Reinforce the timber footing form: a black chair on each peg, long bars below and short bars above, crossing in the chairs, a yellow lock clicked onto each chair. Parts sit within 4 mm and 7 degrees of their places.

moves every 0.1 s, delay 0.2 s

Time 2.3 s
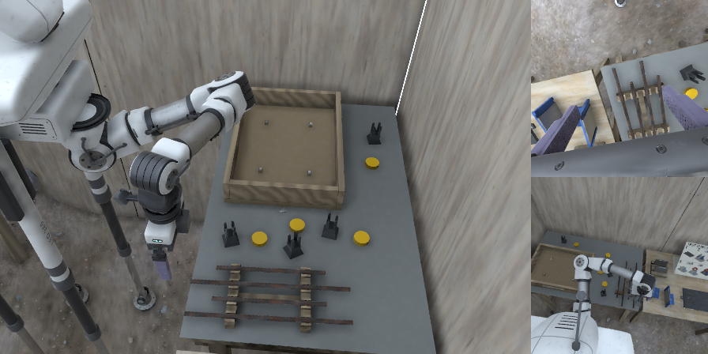C547 R452703388500600499508501600110e481665472

hold
R502500506500499500500
R506500515500498500500
R512500526500497500500
R516500537500495500492e488499544
R519500544500494500500e480493553
R520500547501494500487e479500553
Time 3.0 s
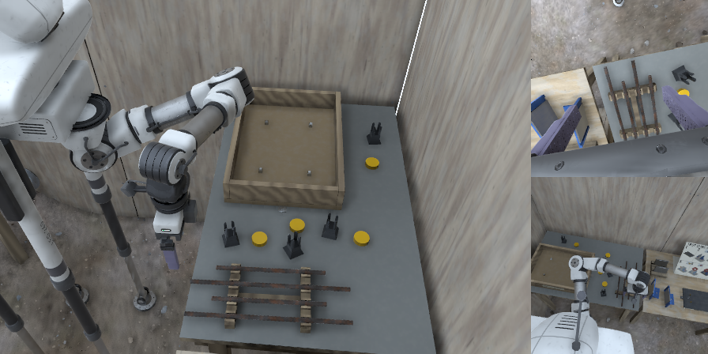C547 R456703396500600499505501600103e480666479

R520501547501493500500e474498552
R520502547500493500487e470499551
R520506547500493500500e471506546
R519514545501494500487e469506543
R518524540501494500500e468503537
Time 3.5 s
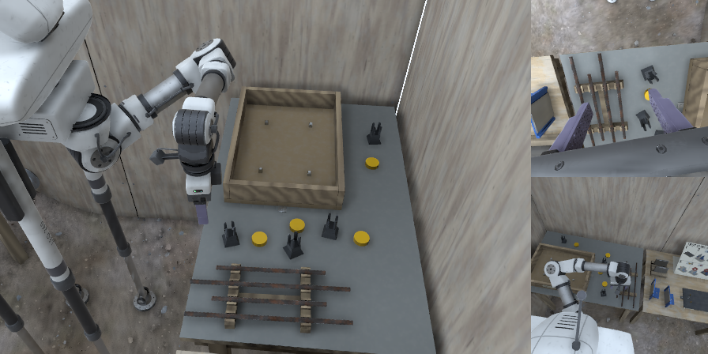C547 R467703421500600499493501600076e468665507

R515532535501493500491
R511538526501493500500
R507543517500494500500
R504539509500495500500
R501529504500497499500
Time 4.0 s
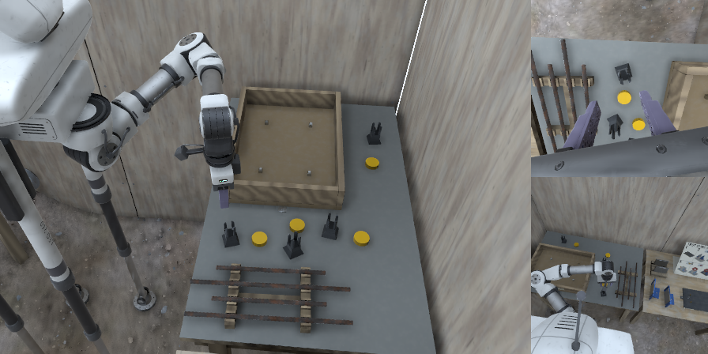C547 R475719439500600500481500598054e454672525

R500517501500498499500
R500507500
hold
hold
R501508501
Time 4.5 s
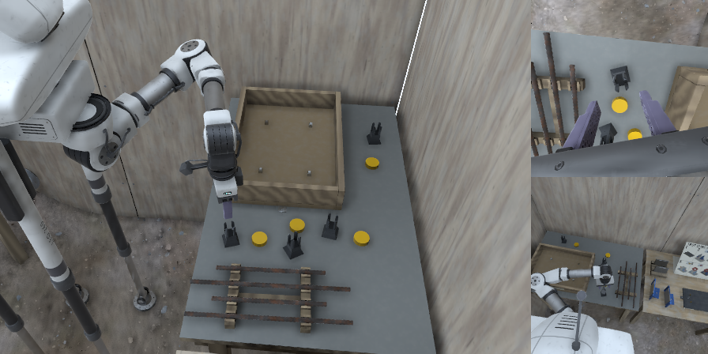C547 R475730441500600500476500597054e453679528

R502519501
R503530501500499500500
R503538501
R502543502500499500500
R501543501
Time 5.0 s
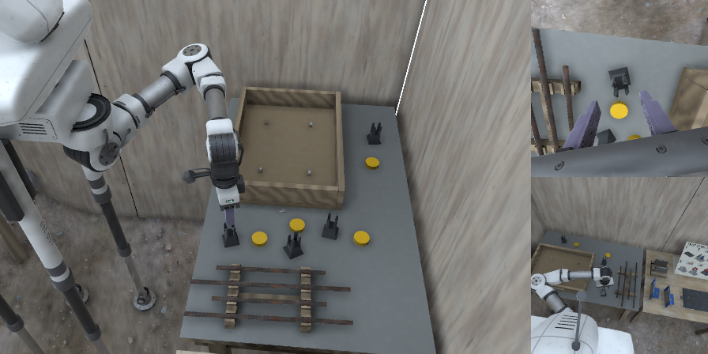C547 R476740441500600500475500597054e453682529

R500536500
R500527500
R500519500
R500514500
R500508500
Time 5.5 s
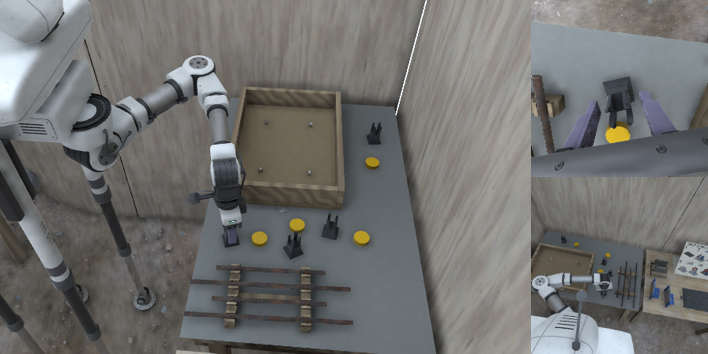C547 R477759442500600500475500597054e454692529

hold
hold
R500499500500500500460
R500500500500500500460
R500500500500500500460
R500500500500500500460
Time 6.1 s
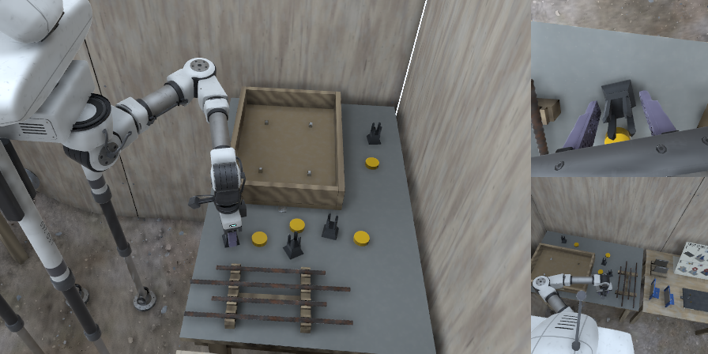C547 R477761442500600500475500597054e454693529

R500500500500500500469
hold
hold
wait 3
R500488500500499500500
R500476501500496500500
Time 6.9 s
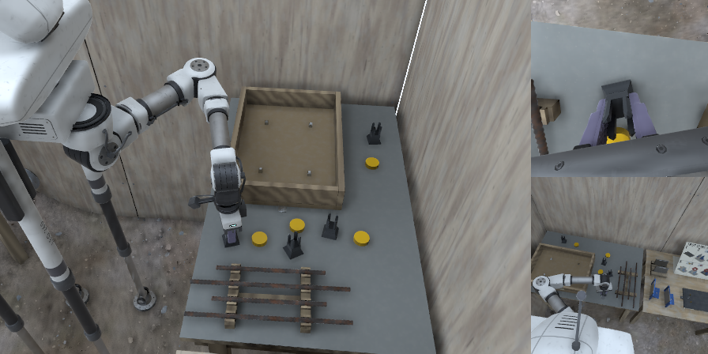C547 R477761442500600500475500597027e454693529

R501466503500490500500
R502460506500485500500
R504458512500482500500
R505460517500481500500
R507465523500480500500
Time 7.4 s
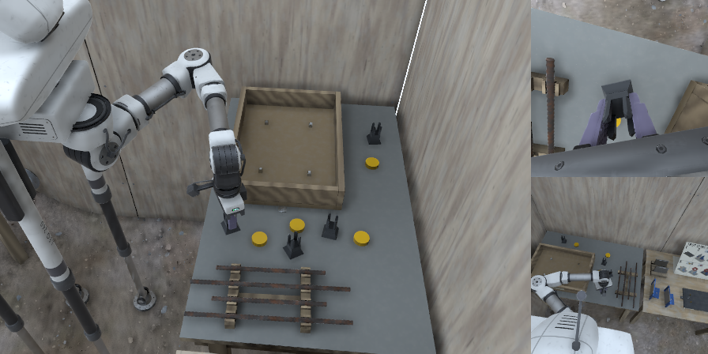C547 R477746443500600500459500591027e452686530

R510469529500481500500
R511476534500481501500
R512482538500481501500
R513489540500481500500
R513494541501481500500
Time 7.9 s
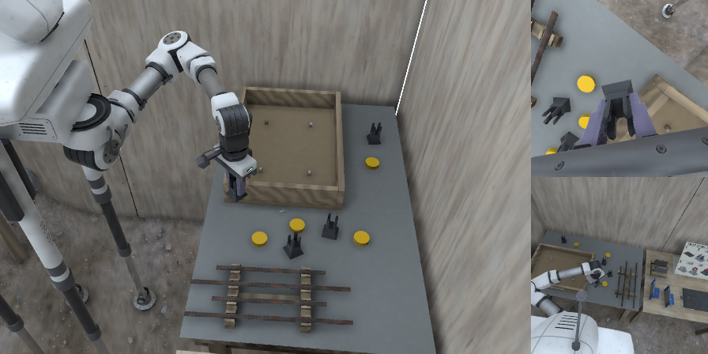C547 R482729458500600499430500571027e440677537

R514497542501481500500
R514499542501481500500
R513500542500481499500
R513500542500481499500
R513500542500481500500
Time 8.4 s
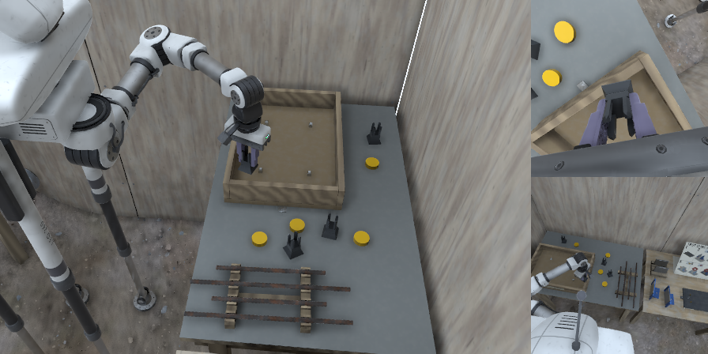C547 R490727480500600500409500542027e426676543

R513500540501482500500
R511500534501485500500
R509500526500490500500
R505500514500495500500
hold
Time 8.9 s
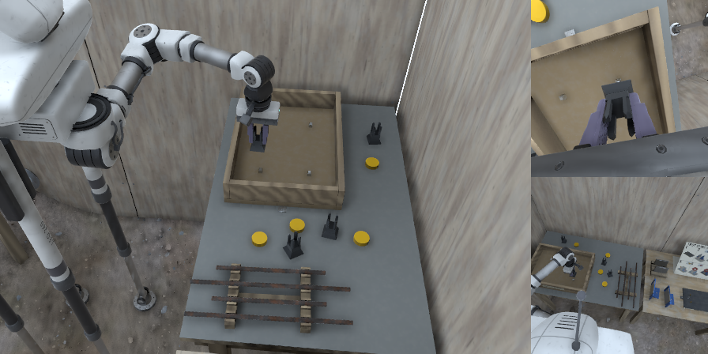C547 R496727501500600500401500512027e418677546

R500500500
hold
R500502500
R500511500500499500500
R501522500e502515502
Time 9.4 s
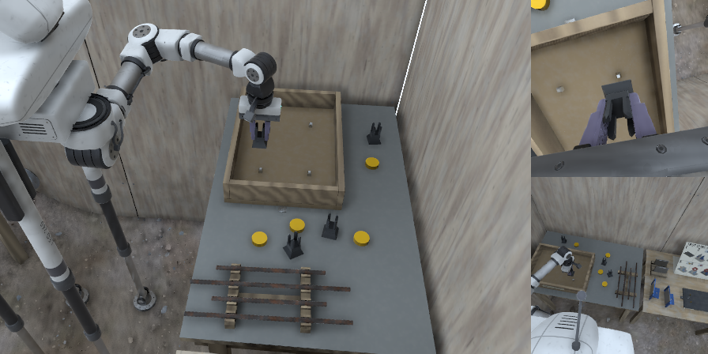C547 R497727503500600500400500509027e418677546

R502536500
R502545500
R501545500
R500538500
R500527500
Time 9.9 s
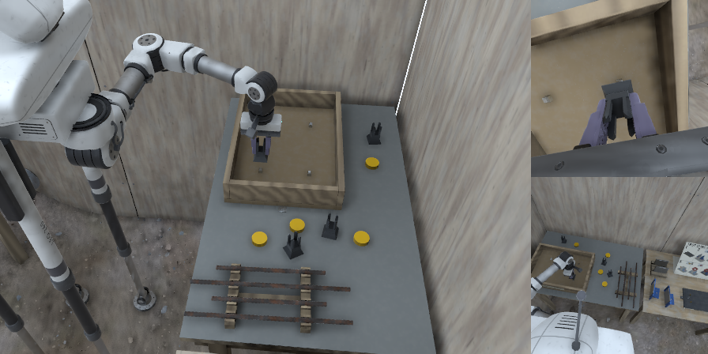C547 R498743503500600500400500508027e418685547

R500518500
R500514500
R499512500
R500508500
hold
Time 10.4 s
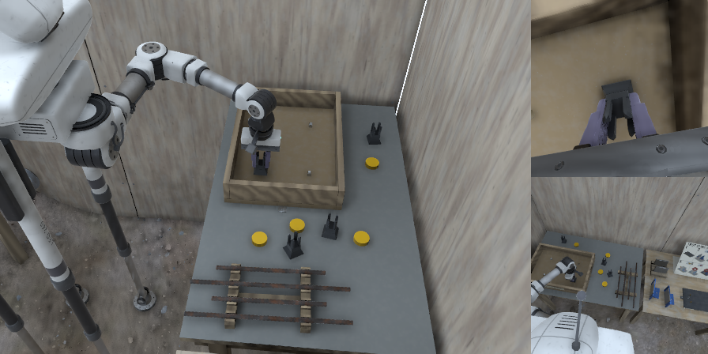C547 R498756503500600500400500508027e419691547

hold
R500500500500500500527
hold
hold
hold
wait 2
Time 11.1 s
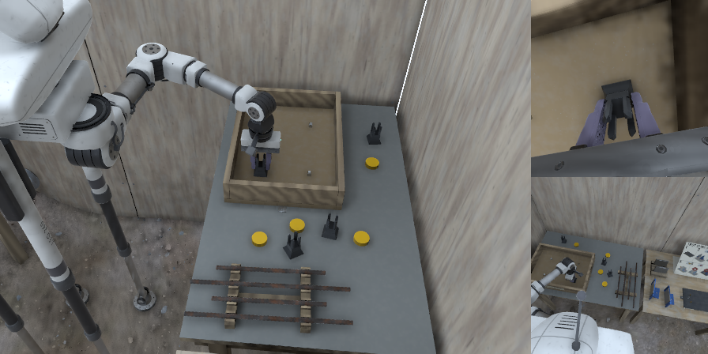C547 R498757503500600500400500508040e419692547

hold
hold
R500490500
R500478499
R501466496500499500500
R503462490
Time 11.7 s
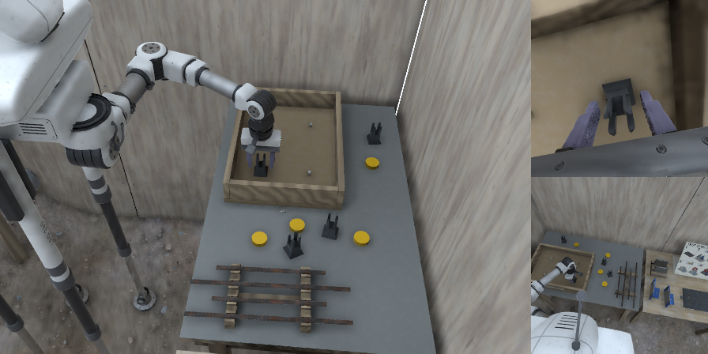C547 R498754503500600500400500508054e418692547

R509470474500496500500
R514483459500492500500
R516493450500490500500
R517496449500489500500
R516498449500488500500
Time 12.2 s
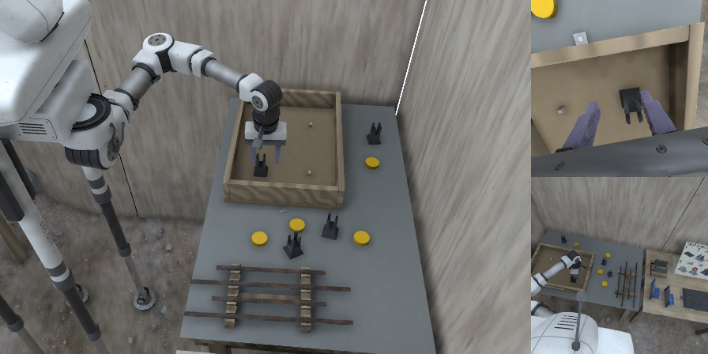C547 R502740490500600500400500500054e426683544

R516499450500488500500
R516500450500489500500
R517500449500489500500
R517501449500488499500e538501469
R516502450499488499500
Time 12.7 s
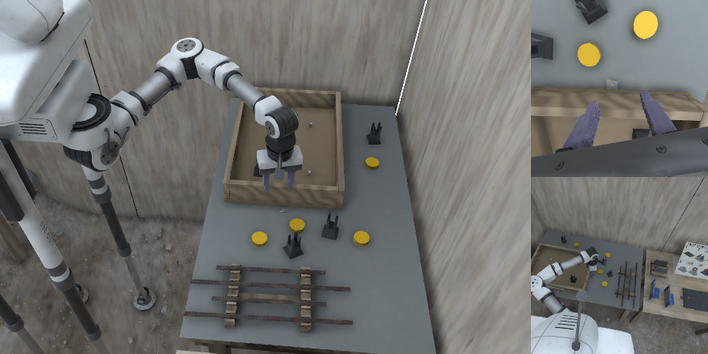C547 R510739463499600500402499479054e448680532

R515503452499489499500
R515504455500490500500
R512506465500492500500
R508507476500495499500
R503504489
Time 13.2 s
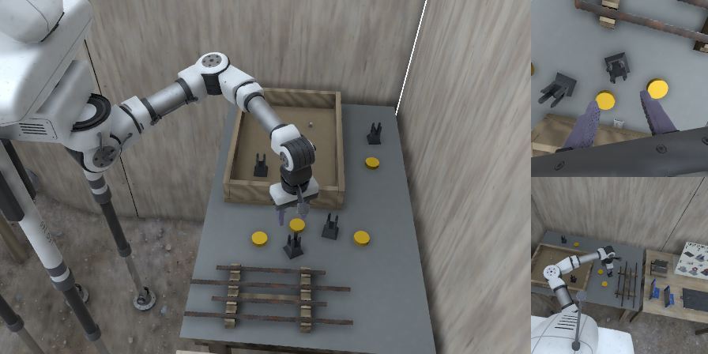C547 R518741437499600500409499460054e467680514

hold
R500500500
hold
R500502500
R500508500
R500517499500499500500
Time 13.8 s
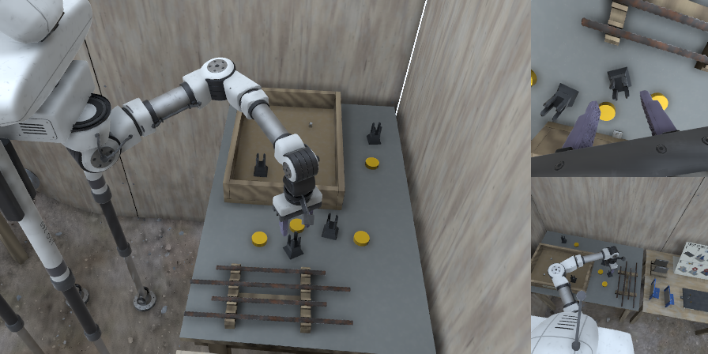C547 R520742433500600500410500457054e471680509

R500526499499499500500
R500532499499499500500
R500531500
R500525500
R500518500
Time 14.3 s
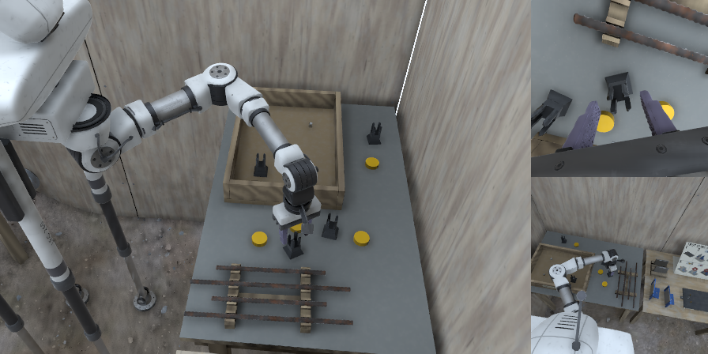C547 R520752432500600499410500456054e471686509

R500513500
R500507500
hold
hold
R500500500500500500460
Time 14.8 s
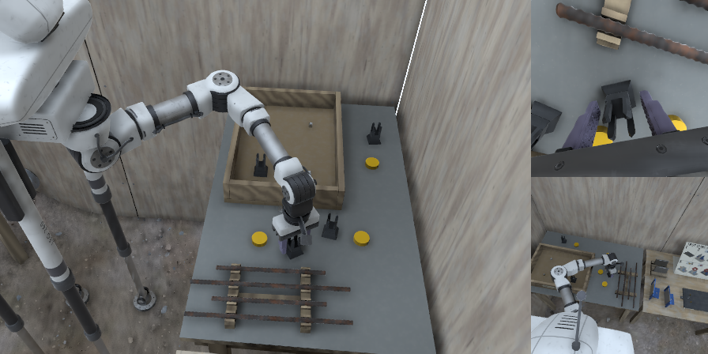C547 R520762432500600499410500456054e472690509

R500500500500500500460
R500500500500500500460
hold
R500500500500500500460
R500500500500500500471
hold
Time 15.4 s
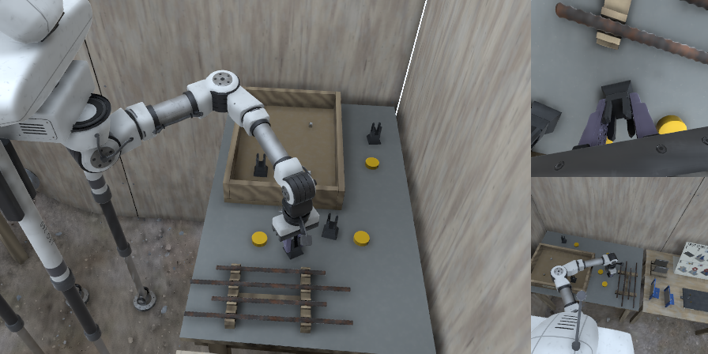C547 R520762432500600499410500456028e472690509

hold
R500490501
R501478502500501500500
R501465505500504500500
R502457510500508501500
R505456520500509501500
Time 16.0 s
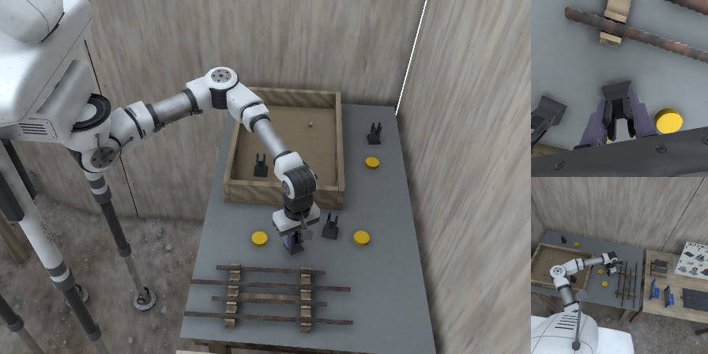C547 R520756433500600499410500457027e471688509

R507460530500510500500
R508468539500510500500
R510477545500510500500
R511485548500510500500
R511491550501510500500
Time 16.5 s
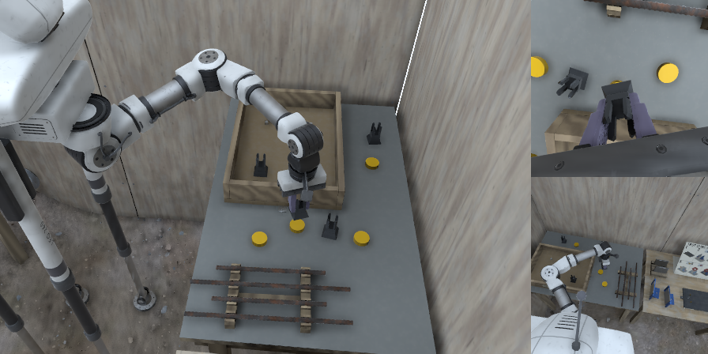C547 R523735448500600499404500473027e465678516

R511496551501510500500e484505517
R511499551500510500500
R511500551500510500500
R511500551500510500500
R511500549501509500500
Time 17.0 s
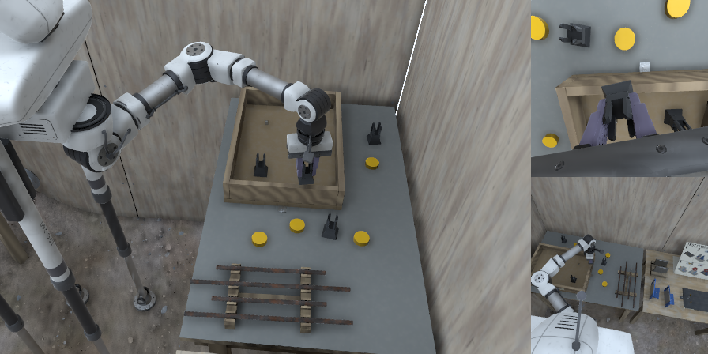C547 R529732475500600499400500492027e456679526

R510500546501509500500
R508500536500507500500
R506500526500504500500
R503500513
R501500504501501500500
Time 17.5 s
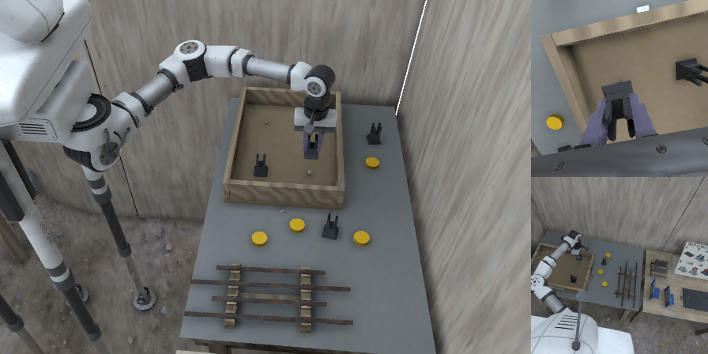C547 R534732498500600499400500507027e450681531

hold
hold
R500509499
R500520499
R500533500
